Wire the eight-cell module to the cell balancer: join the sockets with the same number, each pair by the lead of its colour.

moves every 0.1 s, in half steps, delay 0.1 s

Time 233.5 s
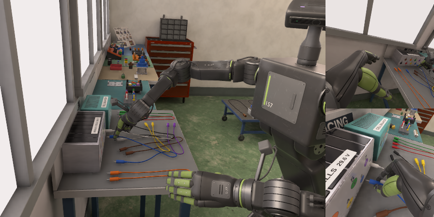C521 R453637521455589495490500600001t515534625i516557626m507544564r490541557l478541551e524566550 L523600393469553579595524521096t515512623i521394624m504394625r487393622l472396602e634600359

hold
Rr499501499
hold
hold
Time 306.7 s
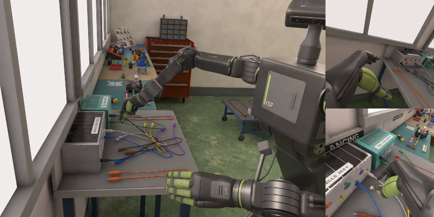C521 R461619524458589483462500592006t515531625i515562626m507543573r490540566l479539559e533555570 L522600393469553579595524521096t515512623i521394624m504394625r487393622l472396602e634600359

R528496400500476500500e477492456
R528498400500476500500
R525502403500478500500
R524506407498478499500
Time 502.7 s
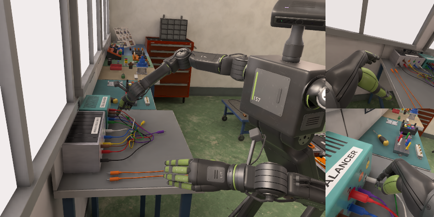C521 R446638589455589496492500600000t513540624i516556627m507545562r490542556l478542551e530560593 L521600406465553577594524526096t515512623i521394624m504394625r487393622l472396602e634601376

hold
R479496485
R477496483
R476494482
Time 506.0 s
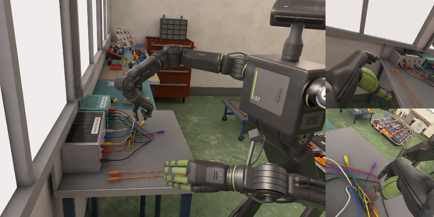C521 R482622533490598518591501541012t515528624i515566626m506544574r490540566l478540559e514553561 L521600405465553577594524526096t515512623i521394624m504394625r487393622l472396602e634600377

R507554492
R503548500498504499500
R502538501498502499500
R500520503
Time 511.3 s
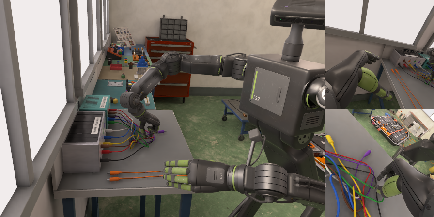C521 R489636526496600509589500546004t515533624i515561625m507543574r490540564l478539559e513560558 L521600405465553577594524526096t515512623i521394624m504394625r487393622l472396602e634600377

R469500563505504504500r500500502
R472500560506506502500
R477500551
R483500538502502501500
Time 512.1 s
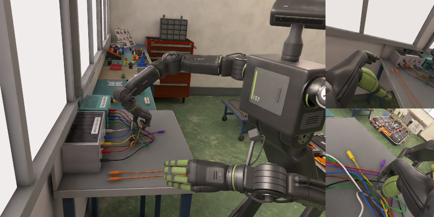C521 R481637543495599513591500542004t515533624i515561625m507543574r490540566l478540560e515561565 L521600405465553577594524526096t515512623i521394624m504394625r487393622l472396602e634600377

R501500477499504502500
R498506459500506503500
R500516466502504501500
R502524486500502500500
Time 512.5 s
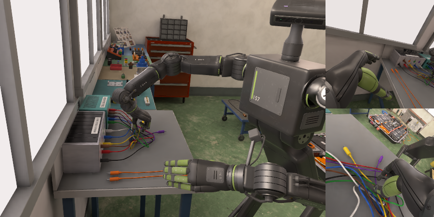C521 R480638538494599513592500540004t515533624i515561625m507543574r490540566l479540560e514561561 L521600405465553577594524526096t515512623i521394624m504394625r487393622l472396602e634600377

R503518497
hold
hold
hold
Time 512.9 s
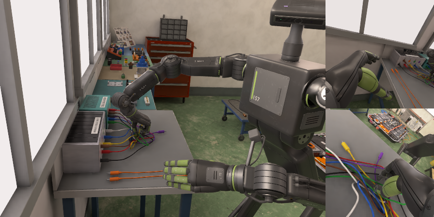C521 R480642537494599513592500539004t515533624i515561625m507543574r490540566l479540560e513564559 L521600405465553577594524526096t515512623i521394624m504394625r487393622l472396602e634600377

R502498501
Rt500505500i501495500
hold
Rt500505500i501495500
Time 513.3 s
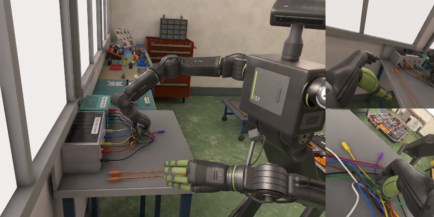C521 R480642537494599513592500539001t515535624i516559626m507543574r490540566l479540560e513564559 L521600405465553577594524526096t515512623i521394624m504394625r487393622l472396602e634600377

Rt500505500i500495500
Rt500504500i500495500
Rt500505500i501494499
Rt500507499i501493498
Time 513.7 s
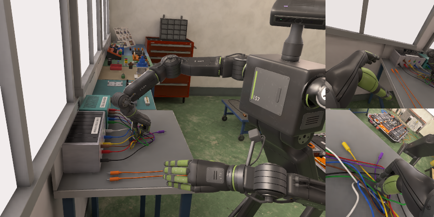C521 R480642537494599513592500539000t515538625i516554626m507543574r490540566l479540560e513564559 L521600405465553577594524526096t515512623i521394624m504394625r487393622l472396602e634600377

Rt500508499i501493498
Rt500506498i501493498
Rt501511496i502487496m500500498r500500498l500500498
Rt502517493i503482493m500500497r500500497l501500497
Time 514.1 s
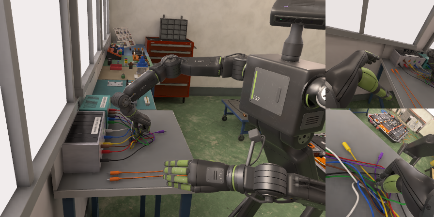C521 R480642537494599513592500539000t515539626i516554626m507543574r490540566l478540560e513564559 L521600405465553577594524526096t515512623i521394624m504394625r487393622l472396602e634600377

Rt502519493i503482493m500500497
Rm500500497r500500497l501501497
Rm500500497r500500497
Rm500500497l500500498
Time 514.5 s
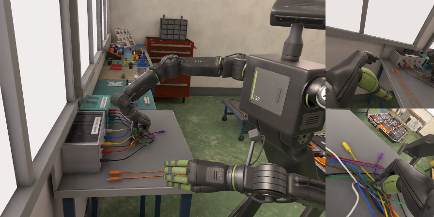C521 R480642537494599513592500539000t516539625i518553626m507544570r490540562l479540556e513564559 L521600405465553577594524526096t515512623i521394624m504394625r487393622l472396602e634600377

Rm500500497r500500497l500500498
R504494498m500500497l500500498
R508488491496496499500m500500497r500501497l500501498
R513482482494494498500m500500497l500501498
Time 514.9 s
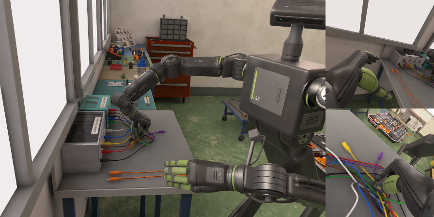C521 R481641536494599512592500539000t517539625i519553626m507544566r490540559l479540554e513564559 L521600405465553577594524526096t515512623i521394624m504394625r487393622l472396602e634600377

R516482475494494498500m500501498l500501498
R519486469497494497500m500501498r500501499
R523490464498494499500m500501499
R524494463497494500500r499501499
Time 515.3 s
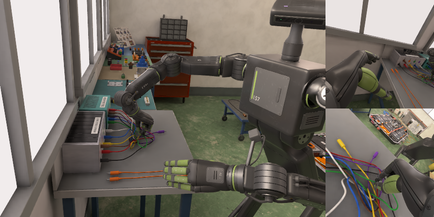C521 R484638530496599509590500544000t517539625i519553626m507545563r490541557l478542552e513562559 L521600405465553577594524526096t515512623i521394624m504394625r487393622l472396602e634600377

R524494463496494499500r499501499
R523494464497494497500e495494478
R519494469498496499500r500501499
R513496479498498499500
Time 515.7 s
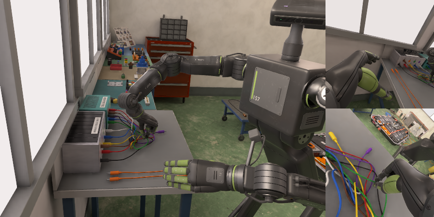C521 R489637522496600507588500548000t517539625i519553626m507545563r490542556l478542551e513561556 L521600405465553577594524526096t515512623i521394624m504394625r487393622l472396602e634600377

R507498492
hold
hold
hold
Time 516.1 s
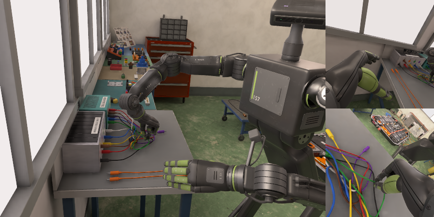C521 R490637520496600506588500548000t517539625i519553626m507545563r490543556l478542551e512561555 L521600405465553577594524526096t515512623i521394624m504394625r487393622l472396602e634600377

hold
hold
R500498503
hold
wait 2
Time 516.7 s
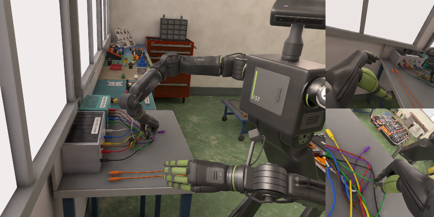C521 R490637520497600506588500548000t517539625i519553626m507545563r490543556l478542551e512561555 L521600405465553577594524526096t515512623i521394624m504394625r487393622l472396602e634600377

R515496489500502500500
R526494475500506500500
R537492463499512502500
R545490457499514502500
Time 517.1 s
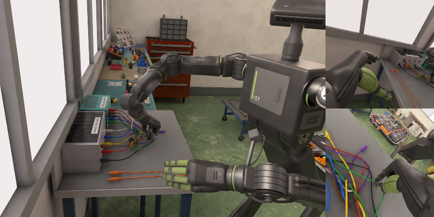C521 R492637518497600506589500546000t517539625i519553626m507545563r490543556l478542551e512561554 L521600405465553577594524526096t515512623i521394624m504394625r487393622l472396602e634600377

R546490452500514500500
R542494451500516500500
R539498452498520499500
R535500453498522499500
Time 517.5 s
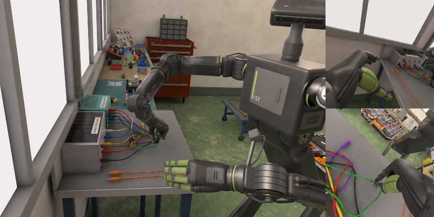C521 R501635507497600507593501536000t517539625i519553626m507545563r490543556l478542551e512561552 L521600405465553577594524526096t515512623i521394624m504394625r487393622l472396602e634600377

R532504454500522500500
R528506452500524500500
R528504452498524499500
R528504452497524500500
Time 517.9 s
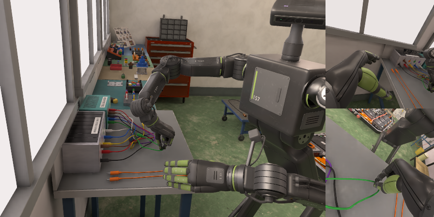C521 R508637497498600507598500520000t517539625i519553626m507545563r490543556l478542551e512563548 L521600405465553577594524526096t515512623i521394624m504394625r487393622l472396602e634600377

R524506460499520502500
R518504470500516500500
R510500485
R504498495
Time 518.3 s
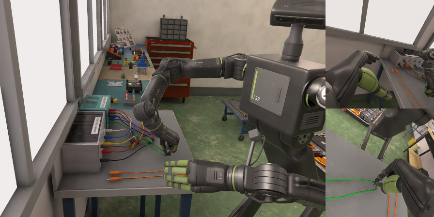C521 R512638488499600508600500505000t517539625i519553626m507545563r490543556l478542551e512565544 L521600405465553577594524526096t515512623i521394624m504394625r487393622l472396602e634600377

R503498500497500500500
hold
hold
R499510504500496500500t500518493
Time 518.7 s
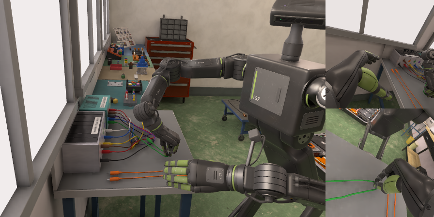C521 R513638487499600507600500503000t517539625i519553626m507545563r490543556l478542551e512565544 L521600405465553577594524526096t515512623i521394624m504394625r487393622l472396602e634600377

R497520510500492500500t499512495i499488495m500500502r500499502l500499501
R495520512500490500500t499500498i498500498m500499506r500498507l501498503
R497508510502492501500t499492499i497509499m500497509r500498506l500499505
R497490510504492501500t500491499i499510499m500499508l500499504
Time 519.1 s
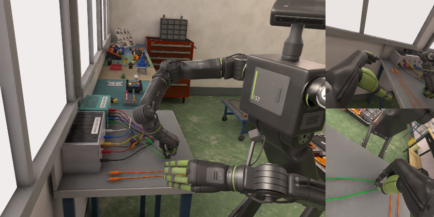C521 R512641489499600507600500507000t515539625i516554626m507544565r490541558l478540552e512567543 L521600405465553577594524526096t515512623i521394624m504394625r487393622l472396602e634600377

R493476515507488501500t499490500i498511500m500499504r500500502e497480485
R484472528513480503500t499496500i499505500m500500502r500500502l500500502
R479474543519472506500t500499500i500501500m499501502r500500502l501500502
R475484557520470507500r500500502
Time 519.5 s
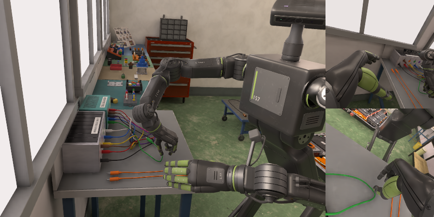C521 R510638492497599512599501517010t515529624i515565625m507543573r490541563l478540557e512563541 L521600405465553577594524526096t515512623i521394624m504394625r487393622l472396602e634600377

R470496566521470510500r500500502l501500502
R469502571521470510500
R469502571522470508500
R469502571522472508500l500499501
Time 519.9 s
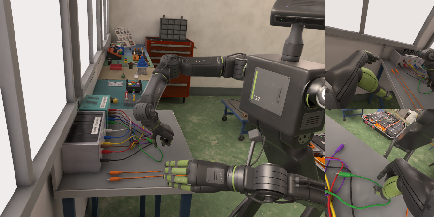C521 R503637506487596525592502539010t515529624i515564625m506544574r490541566l479540559e512560542 L521600405465553577594524526096t515512623i521394624m504394625r487393622l472396602e634600377

R471502567521472510500
R479502553516478509500
R487500536512484505500
R493500520506492502500
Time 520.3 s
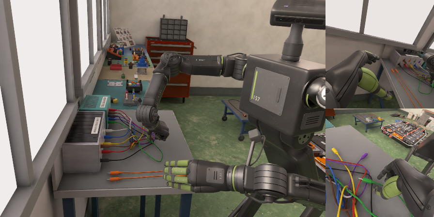C521 R496637519475590535582501557010t515529624i516564625m506544574r490540566l479539560e512558545 L521600405465553577594524526096t515512623i521394624m504394625r487393622l472396602e634600377

hold
hold
hold
R500500506503496503500t500503499i500497499l500500499
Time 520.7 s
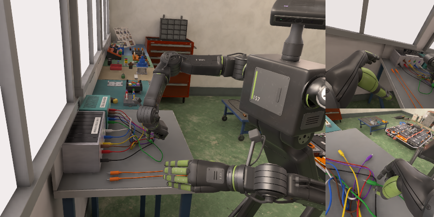C521 R495637522473589537580500560010t515529624i516564625m506544574r490540566l479539560e512558545 L521600405465553577594524526096t515512623i521394624m504394625r487393622l472396602e634600377

R499502510505492504500t501516495i502485495m500500498r500500498l501501498
R497508513508488507500t501506499i501494499m500500499r500499500l500500499
R494516516509486508500t502517494i503484494m500500497r500500498l500501498
R498522511506490505500t499491503i498508503m500500501r500500501l500500501
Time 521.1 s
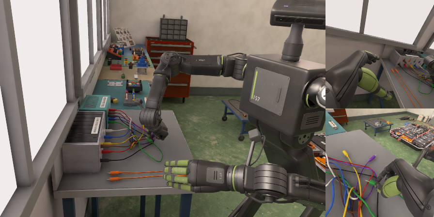C521 R494639524467586538576500565000t516539622i517555623m506544573r490540565l479539559e512558545 L521600405465553577594524526096t515512623i521394624m504394625r487393622l472396602e634600377

R500522506t500504499i500496499m500500499r500500499l501500500
R503514503t499490503i498509503m500500502r500500502l500500501
Ri499507502l500500501
Rt499491503i498509503
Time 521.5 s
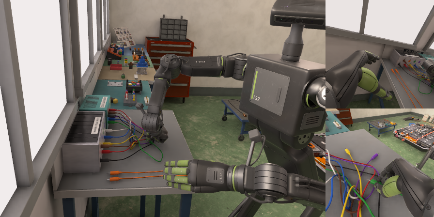C521 R494642525464585539574500567000t516536623i516557624m506544573r490540565l479539559e512561543 L521600405465553577594524526096t515512623i521394624m504394625r487393622l472396602e634600377

R500500503i499504501
Rt500499500i500501500
hold
hold
R502500501500496500500t500506500i500495500
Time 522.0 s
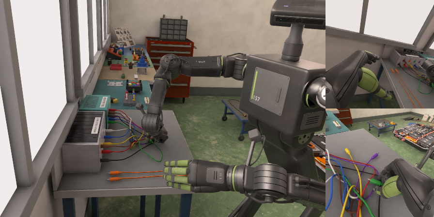C521 R494643525465585539574500567008t515530624i516562625m506544574r490540566l478539560e512561543 L521600405465553577594524526096t515512623i521394624m504394625r487393622l472396602e634600377

R500504503t500505500
R500502503500496500500t500505500i500495500
Ri500497499
Rt501509497i502490496m500500498r500500498l501500498
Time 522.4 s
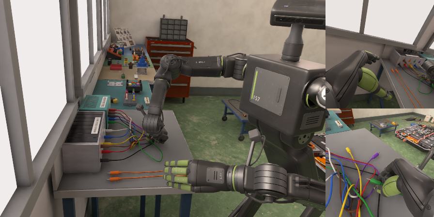C521 R493643525464585538572500569003t515534625i516560626m506544574r490540566l478539560e512561543 L521600405465553577594524526096t515512623i521394624m504394625r487393622l472396602e634600377

Rt502516494i503484493m500500497r500500497
Rt502519493i503482493m500500497l501500497
Rm500500497r500500497
Ri503484494m500500497r500500497l501500497
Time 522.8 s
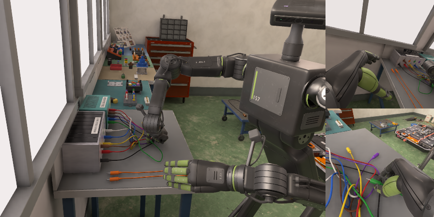C521 R493643525464585538572500569001t515535624i516558625m506544571r490540563l479539557e512561543 L521600405465553577594524526096t515512623i521394624m504394625r487393622l472396602e634600377

R502498501m500500497r500500497
R503488500m500500497r500500497l500500498
R505478497m500500497r500500497l500500498
R505472497
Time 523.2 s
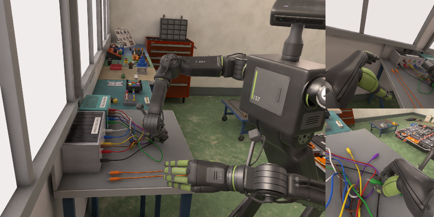C521 R494642524463585538572500569001t515535624i517558625m506544568r490540560l479539554e512561543 L521600405465553577594524526096t515512623i521394624m504394625r487393622l472396602e634600377

R507474498m500500497r500501498l500501498
R504484498
R503494500
Rt503518493m500501498r499501499l500501499
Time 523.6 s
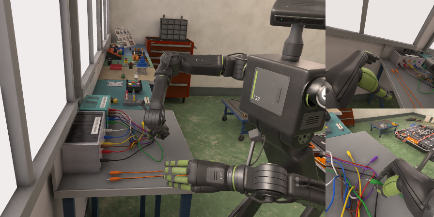C521 R494638524463585538572500569001t515535624i517558625m506544565r490541558l479540552e511558544 L521600405465553577594524526096t515512623i521394624m504394625r487393622l472396602e634600377

hold
R502496501
R504480498500494500500r500501499l500501499
R501462496498488499500
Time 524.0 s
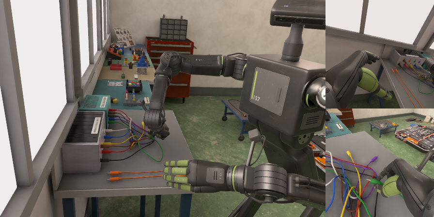C521 R495638524463585538572500569001t515535624i517558625m506545563r490541557l478541551e512558544 L521600405465553577594524526096t515512623i521394624m504394625r487393622l472396602e634600377

R485456493497476497500e501462498
R467462490498468496500e502464494
R449472488498464496500e502476494
R441480489498462496500e501486496
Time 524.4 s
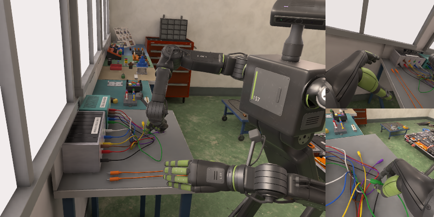C521 R490630521459586529557500582001t515535624i517558625m506545563r490542556l478542551e512551544 L521600405465553577594524526096t515512623i521394624m504394625r487393622l472396602e634600377

R438484489498462499500
R438486489498462499500
R438486489498462496500
R438484492498462496500
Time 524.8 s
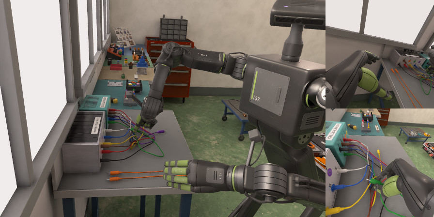C521 R476627518455588516532500595001t515535624i517558625m506545563r490542556l478542551e512548544 L521600405465553577594524526096t515512623i521394624m504394625r487393622l472396602e634600377

R438484492500462497500
R438486489500462497500e501500508
R439488488498464496500e500508513
R443496490498466496500t504518494r500501500e498516511
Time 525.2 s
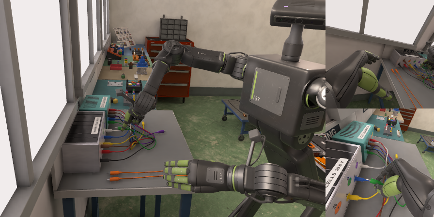C521 R462624514455589502504499600001t515535624i517558625m506545563r490542556l478542551e512546545 L521600405465553577594524526096t515512623i521394624m504394625r487393622l472396602e634600377

R459512496498478499500e498522506
R477526499500490500500e497534500
R492518501e498524499
R500506500e500510497
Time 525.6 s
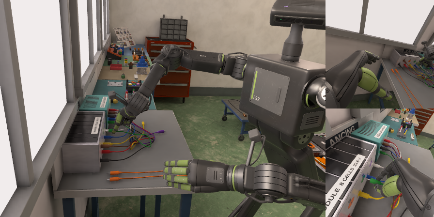C521 R454627513457590496491500600001t516535624i517558625m506545563r490543556l478542551e512551547 L521600405465553577594524526096t515512623i521394624m504394625r487393622l472396602e634600377

Re500502497
hold
hold
hold
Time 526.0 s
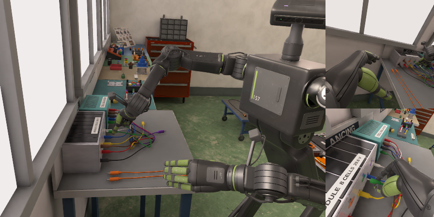C521 R454627513456590496491500600001t516535624i517558625m506545563r490543556l478542551e512552547 L521600405465553577594524526096t515512623i521394624m504394625r487393622l472396602e634600377

R497496500501500496500
R491492498499500492500
R489492498500502494500
R489496498
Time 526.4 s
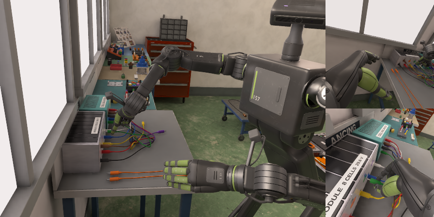C521 R452627512460591496491500600001t516535624i517558625m506545563r490543556l478542551e512552546 L521600405465553577594524526096t515512623i521394624m504394625r487393622l472396602e634600377

R494498500
hold
hold
hold
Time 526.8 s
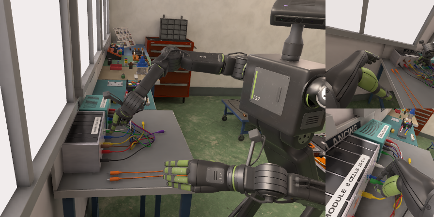C521 R451627512460592497491500600001t515535624i517558625m506545563r490543556l478542551e512553545 L521600405465553577594524526096t515512623i521394624m504394625r487393622l472396602e634600377

R499498502t504520492i502482492
R496498502t505522492i503480492
R494498500t505522491
R493498499
R491498498i502478490
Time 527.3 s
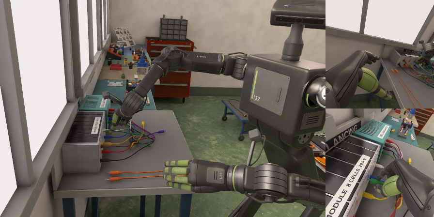C521 R451627512460592497491500600001t515536624i518558626m506545563r490543556l478542551e512553544 L521600405465553577594524526096t515512623i521394624m504394625r487393622l472396602e634600377

R491500498t504520492
Rt505520492
hold
Ri504479491
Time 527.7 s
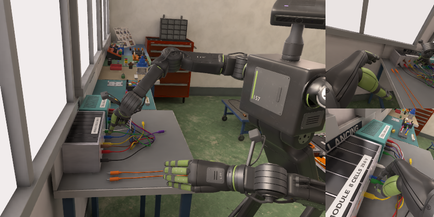C521 R450627512460592497491500600001t515536624i516558625m506545563r490543556l478542551e512553543 L521600405465553577594524526096t515512623i521394624m504394625r487393622l472396602e634600377

hold
Rt505516494i503484494
R499496502t502505498i501494498
R503498503t500499500i500501500
R510500503499498504500t500497500i499503500
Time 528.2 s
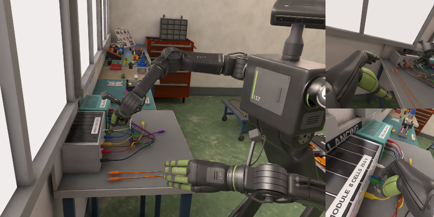C521 R450627512460592497491500600001t515536624i516559626m506545563r490543556l478542551e512553543 L521600405465553577594524526096t515512623i521394624m504394625r487393622l472396602e634600377

R517502504499496507500
R522502505499494507500
R520500507498494509500
Rt500499500m500498503r500499502l500499503
